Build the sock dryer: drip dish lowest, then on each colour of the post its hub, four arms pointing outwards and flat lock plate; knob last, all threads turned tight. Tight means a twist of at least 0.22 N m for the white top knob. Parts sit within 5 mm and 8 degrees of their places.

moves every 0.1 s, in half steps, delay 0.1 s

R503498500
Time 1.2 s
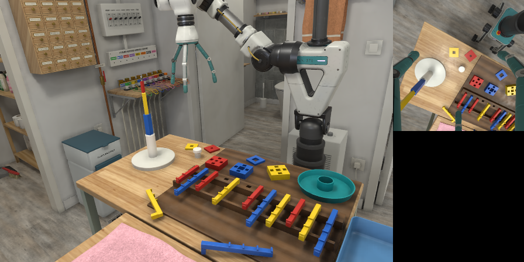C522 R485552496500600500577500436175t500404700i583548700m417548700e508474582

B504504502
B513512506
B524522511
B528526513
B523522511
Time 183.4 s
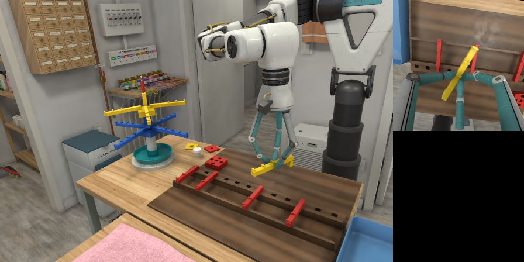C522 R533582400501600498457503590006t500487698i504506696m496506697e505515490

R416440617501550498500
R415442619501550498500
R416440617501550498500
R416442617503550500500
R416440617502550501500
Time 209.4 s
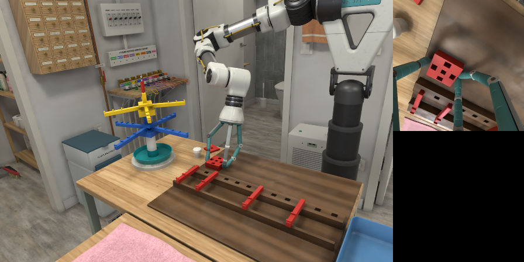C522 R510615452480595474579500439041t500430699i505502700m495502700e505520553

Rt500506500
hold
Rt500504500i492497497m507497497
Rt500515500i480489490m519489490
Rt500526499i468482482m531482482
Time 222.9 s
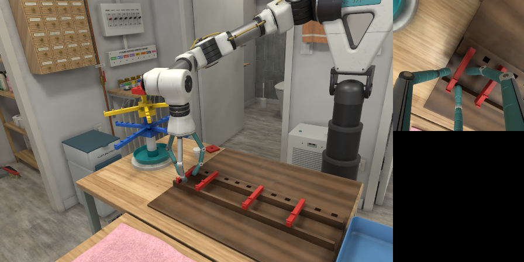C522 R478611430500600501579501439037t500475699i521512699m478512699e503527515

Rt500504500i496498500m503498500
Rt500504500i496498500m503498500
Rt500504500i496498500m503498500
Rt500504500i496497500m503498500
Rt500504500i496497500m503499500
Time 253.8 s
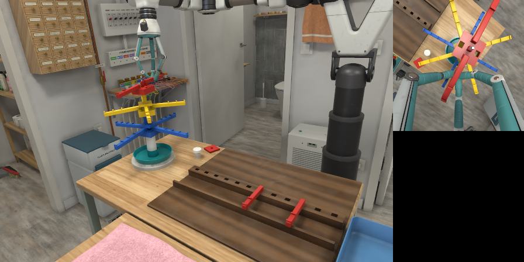C522 R449545494495599486414503551005t500485698i506503697m496503698e510478573

hold
hold
hold
Rt500525490i491484494m509483493
R503496500t500508497i497494498m503494498
Rt500499500i501500500m499500500
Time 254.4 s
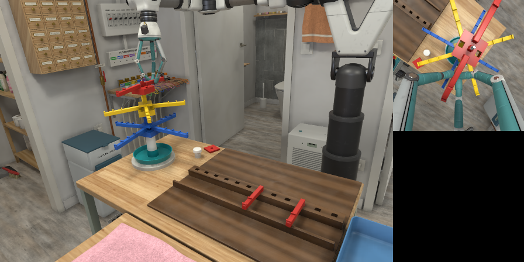C522 R449547494495599486414503551006t500484698i506503697m496503698e510479573

Rt500499500i501501500m499500500
Rt500499500i502501500m498501500
Rt500499500i502501500m498501500
Rt500495500i508504500m493503500
Rt500487500i515508501m483509500
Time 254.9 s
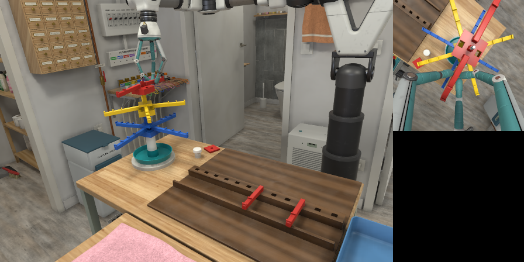C522 R449547494495599486414503551012t500481699i508505697m493505698e510479573

Rt500485501i517510502m481510501
Rt500491501i513507502
Rt500498501
Rt500502500
R504484501500502500500
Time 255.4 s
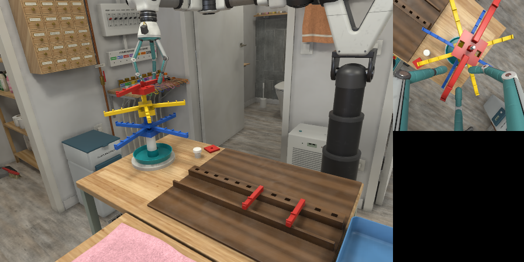C522 R449547494495599486414503551050t500467700i527515700m474515699e510479573

R504466501
R507446498500512500500m499500500
R509436495500524500500
R520442478502538501500
R537460460503548500500
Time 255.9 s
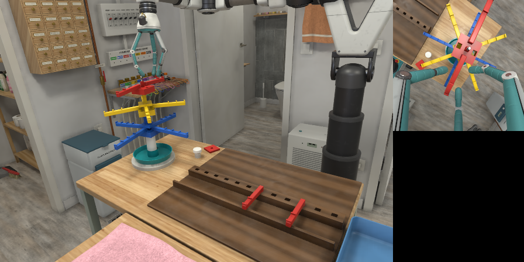C522 R450538494494599486419503559050t500468700i527515700m473515699e510478573

R554478438504556498500
R565490421502564497500
R574496408502570497500
R580502405502574497500e470508438
R582508402501578498500
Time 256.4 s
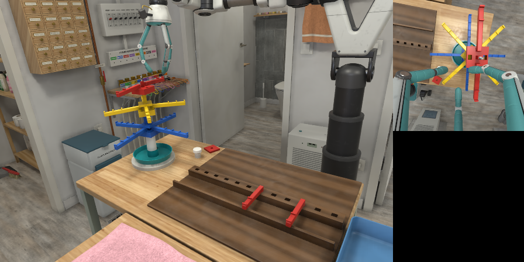C522 R461535479490599492452502588050t500468700i527515700m473515699e506479566

R582514402501580498500
R581526403501582496500
R578538404501582496500
R576550407501584496500
R574560408500586497500
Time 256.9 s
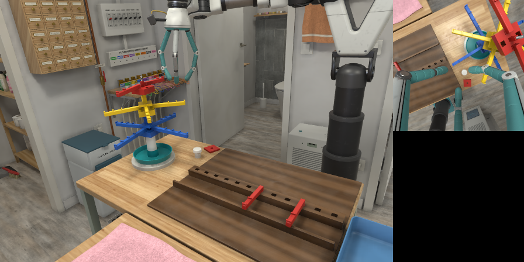C522 R479542457490600500515501599050t500468700i527515700m473515699e499484544

R574570413498586496500
R571580416498586496500e494536417
R570584418498584496500
R567588418497584498500
R567588418497586498500
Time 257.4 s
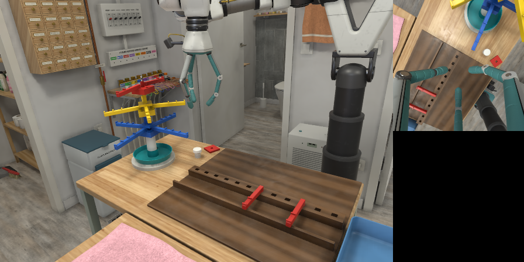C522 R492557441494600504566501575050t500468700i527515700m473515699e497490528

R569588419496586499500
R569586419496586499500
R569586419496584499500
R569586419496584499500
R569588419496584499500
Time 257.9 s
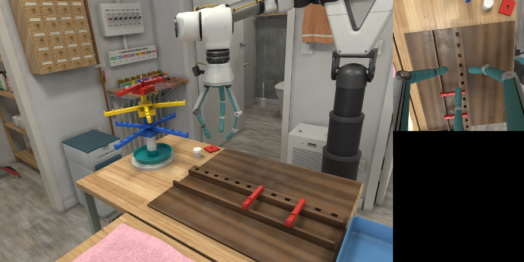C522 R507576423498600504598501521050t500468700i527515700m473515699e500501510

R567588421494584501500
R567586421494584501500
R564580425494580501500
R560574430494574501500
R549560444496560502500
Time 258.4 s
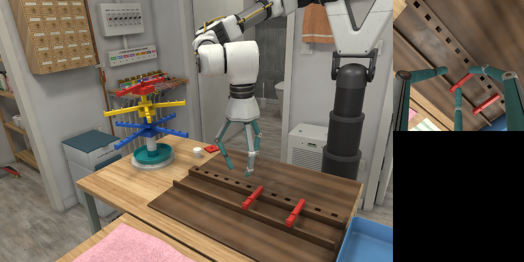C522 R520595406501600502592500461050t500468700i527515700m473515699e508513494

R538544458496544502500
R523526477499526502500
R513510490
hold
hold
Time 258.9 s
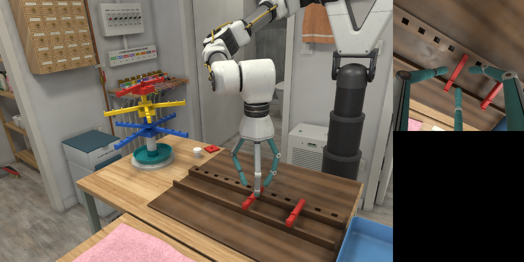C522 R526603399500600501579500439050t500468700i527515700m473515699e515519486

hold
hold
hold
R502498501
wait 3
R502514501t500504500i496498500m503499500
R502530501t500505500i495498500m504498500
R502542501t500505500i495498500
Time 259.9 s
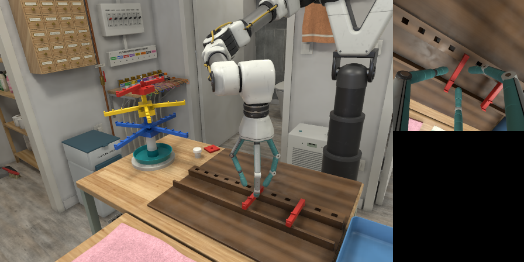C522 R526604399500600500579500439046t500470700i525514700m474515699e514520486

R503540500t500505500i495497500m504498500
R503526500t500505500i496497500m504498500
R503512500t500505500i496497500m504498500
R503502500500500500500t500505500i495497500m503498500
Rt500505500i495498500m503498500
